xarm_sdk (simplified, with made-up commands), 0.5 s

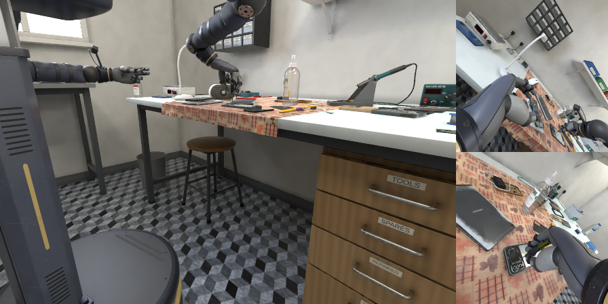R 548 -187 817, 10 -12 -99, 55 -82 16, 3, tips 15 39 124, 24 58 126, 6 56 124, -10 41 57, -22 41 52. L 470 230 904, 29 -96 0, -96 -29 0, 35, tips 15 -22 124, 24 -72 125, 6 -72 125, -10 -40 66, -22 -39 59. Base. Camera -283 -670 856, 82 49 -29, 52 -86 0
right.set_servo_cartesian([547.7, -187.1, 817.3, 171.0, -0.9, 33.8])
right.set_gripper_position(26)
right.move_thumb(14.8, 38.8, 123.5)
right.move_index(24.4, 57.6, 125.6)
right.move_middle(6.4, 55.9, 124.3)
right.move_ring(-9.6, 41.2, 56.8)
right.move_little(-21.5, 41.0, 51.8)
left.set_servo_cartesian([470.0, 230.0, 904.4, -71.6, -89.8, 178.6])
left.set_gripper_position(309)
left.move_thumb(15.4, -22.1, 124.1)
left.move_index(23.6, -72.0, 125.2)
left.move_middle(6.0, -71.9, 125.3)
left.move_ring(-9.7, -39.9, 65.7)
left.move_little(-21.6, -38.5, 59.3)
base.move(0.0, 0.0, 0.0)

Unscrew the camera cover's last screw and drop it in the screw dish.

right.set_servo_cartesian([546.6, -189.4, 809.2, 171.3, -0.7, 46.7])
right.set_gripper_position(0)
right.move_thumb(16.8, 54.4, 117.6)
right.move_index(22.1, 48.1, 122.3)
right.move_middle(6.1, 50.6, 122.1)
right.move_ring(-10.1, 43.6, 55.5)
right.move_little(-21.5, 41.7, 51.2)
left.set_servo_cartesian([471.3, 229.2, 904.1, -99.6, -89.9, 206.6])
left.set_gripper_position(306)
left.move_thumb(15.6, -22.1, 124.4)
left.move_index(23.6, -71.5, 125.2)
left.move_middle(6.0, -72.0, 125.3)
left.move_ring(-9.8, -39.9, 65.7)
left.move_little(-21.4, -39.0, 58.7)
